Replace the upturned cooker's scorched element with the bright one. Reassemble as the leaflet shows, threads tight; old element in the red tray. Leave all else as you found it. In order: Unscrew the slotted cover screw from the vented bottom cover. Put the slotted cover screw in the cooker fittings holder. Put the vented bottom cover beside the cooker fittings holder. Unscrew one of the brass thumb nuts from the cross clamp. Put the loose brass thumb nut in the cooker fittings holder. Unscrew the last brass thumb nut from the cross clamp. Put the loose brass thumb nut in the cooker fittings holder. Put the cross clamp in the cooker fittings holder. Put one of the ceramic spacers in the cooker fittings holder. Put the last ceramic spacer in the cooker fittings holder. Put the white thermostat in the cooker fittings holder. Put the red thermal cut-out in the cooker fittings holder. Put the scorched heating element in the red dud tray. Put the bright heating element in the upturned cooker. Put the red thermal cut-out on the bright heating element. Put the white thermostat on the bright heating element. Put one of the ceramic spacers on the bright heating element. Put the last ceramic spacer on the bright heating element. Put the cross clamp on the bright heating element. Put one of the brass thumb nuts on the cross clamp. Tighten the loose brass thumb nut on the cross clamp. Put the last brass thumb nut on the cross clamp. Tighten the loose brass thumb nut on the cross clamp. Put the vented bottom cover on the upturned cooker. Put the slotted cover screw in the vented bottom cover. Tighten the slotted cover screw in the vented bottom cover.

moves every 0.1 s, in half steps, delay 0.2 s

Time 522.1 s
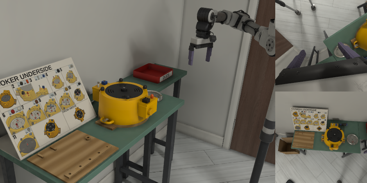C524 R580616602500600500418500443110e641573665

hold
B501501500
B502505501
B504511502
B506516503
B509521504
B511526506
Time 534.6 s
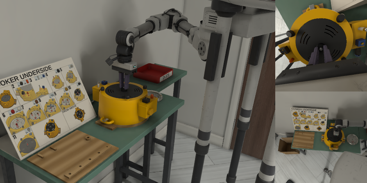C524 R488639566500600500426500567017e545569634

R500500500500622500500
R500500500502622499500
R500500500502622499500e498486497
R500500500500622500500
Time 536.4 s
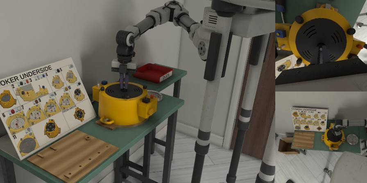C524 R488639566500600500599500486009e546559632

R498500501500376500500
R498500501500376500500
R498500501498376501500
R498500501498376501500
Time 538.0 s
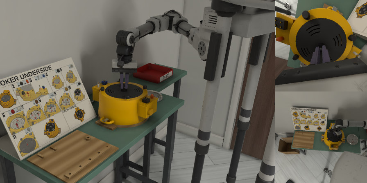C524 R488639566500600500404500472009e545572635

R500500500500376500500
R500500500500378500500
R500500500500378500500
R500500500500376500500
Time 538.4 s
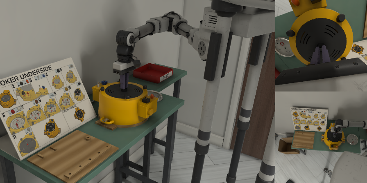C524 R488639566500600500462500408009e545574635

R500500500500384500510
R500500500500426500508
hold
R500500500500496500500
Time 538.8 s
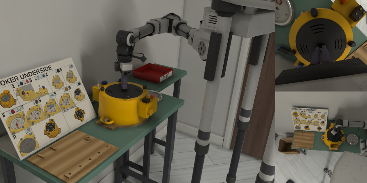C524 R488639566500600500542500409009e545575635

hold
hold
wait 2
R500500500500550500500e500504500
R500500500500598500500
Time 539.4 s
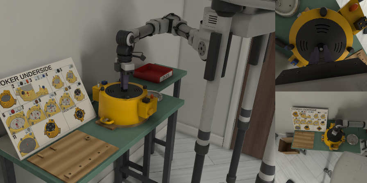C524 R488639566500600500547500412017e545575635

R500500500500620500500
R500500500500622500500
R500500500500624500500
R500500500500624500500e500498500
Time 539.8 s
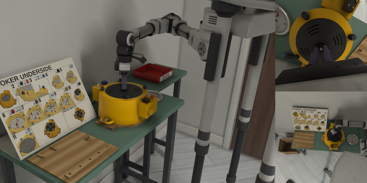C524 R488639566500600500482500402017e545574635

R500500500500622500500
R500502500500622500500
R498500501500624500500
R500500500500624500500
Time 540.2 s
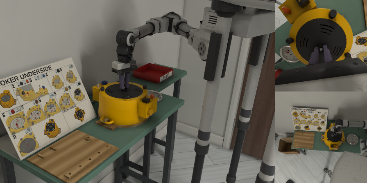C524 R488639566500600500412500452017e545573635

R500500500500622500500
R500500500500622500500e498492497
R500500500500624500500
R500500500500624500500
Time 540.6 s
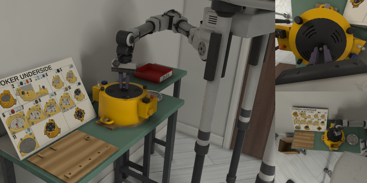C524 R488639566500600500407500538017e545570635

R500500500500622500500
R500500500500622500500e498492497
R500500500500624500500
R500500500500624500500
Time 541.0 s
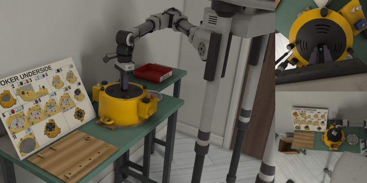C524 R488639566500600500471500596017e545567634

R500500500500622500500
R500500500500622500500
R500500500500624500500e500486496
R500500500502624499500
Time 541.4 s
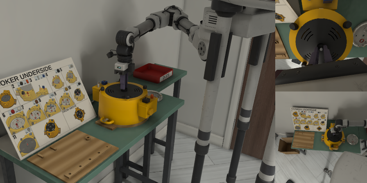C524 R488639566500600500556500583017e546563633

R500500500500622500500
R500500500500614500483
R500500500500574500500
hold
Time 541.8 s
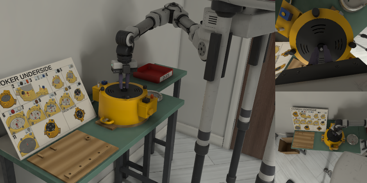C524 R488639566500600500600500509017e546560632

R500500500500504500500
R498500501500500500500
hold
hold
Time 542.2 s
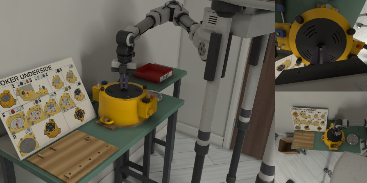C524 R488639566500600500599500486009e545559632

hold
R498500501500450500500
R498500501500400500500
R498500501500378500500
R498500501500376500500
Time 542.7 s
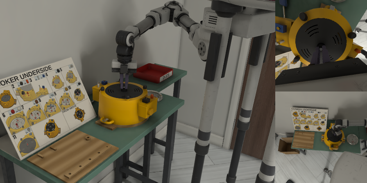C524 R488639566500600500598500520009e545560632

R498500501500376500500
R498500501498376501500
R498500501498374501500
R498500501498374501500
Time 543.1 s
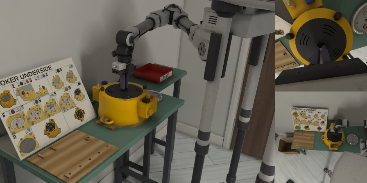C524 R488639566500600500547500588009e545564633

R498500501500376500500
R498500501500378500500
R498500501498376501500
R498500501498376501500
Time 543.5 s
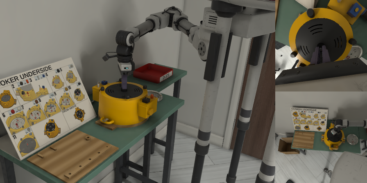C524 R488639566500600500471500596009e545567634

R498500501498376501500
R500500500500376500500
R500500500500376500500
R500500500500378500500
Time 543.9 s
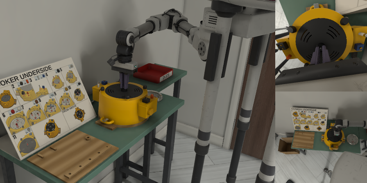C524 R488639566500600500404500527009e545570635

R500500500500378500500
R500500500500376500500
R500500500498376501500
R500500500499376498500
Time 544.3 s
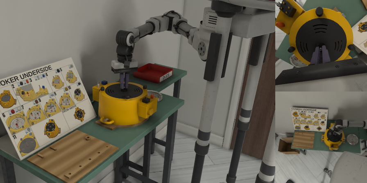C524 R488639566500600500413500451009e545572635

R500500500500378500500
R500500500500378500500
R500500500500376500500
R500500500500384500510
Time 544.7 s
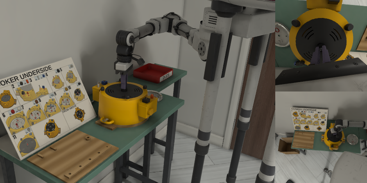C524 R488639566500600500483500402009e545574635

R500500500500426500508
hold
hold
R500500500500500500500
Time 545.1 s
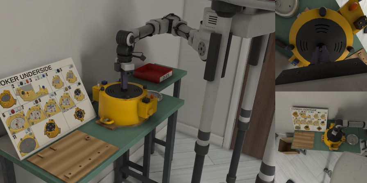C524 R488639566500600500547500412019e545576635

hold
hold
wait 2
R500500500500550500500
R500500500500600500500e500498500
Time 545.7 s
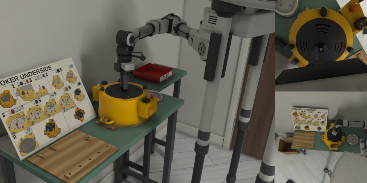C524 R488639566500600500547500412017e545576635

R500500500500620500500
R500500500500622500500
R500500500500624500500
R500500500500624500500e499494498
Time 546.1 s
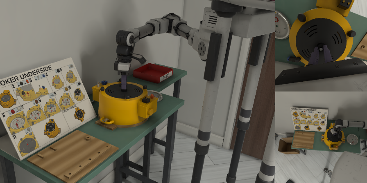C524 R488639566500600500471500404017e545574635

R500502500500622500500
R500502500500622500500
R500500500500624500500
R500498500500624500500e503492501
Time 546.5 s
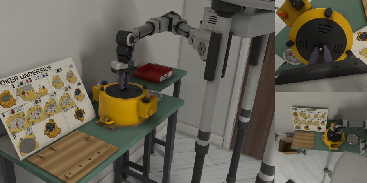C524 R488639566500600500408500462017e545572635

R500500500500622500500
R500500500500622500500
R500500500500624500500
R500500500500624500500e498492497
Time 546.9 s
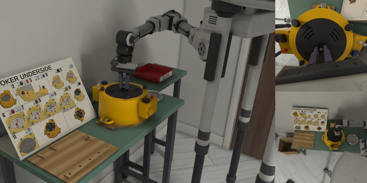C524 R488639566500600500412500548017e545570635

R500500500500622500500
R500500500500622500500
R500500500502624499500
R500500500502624499500
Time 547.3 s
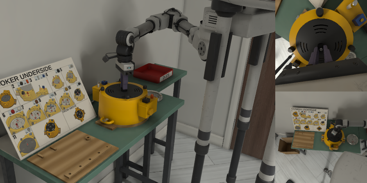C524 R488639566500600500482500598017e545568634

R500500500500622500500e501488497
R500500500500622500500
R500500500500624500500
R500500500500624500500e500484496
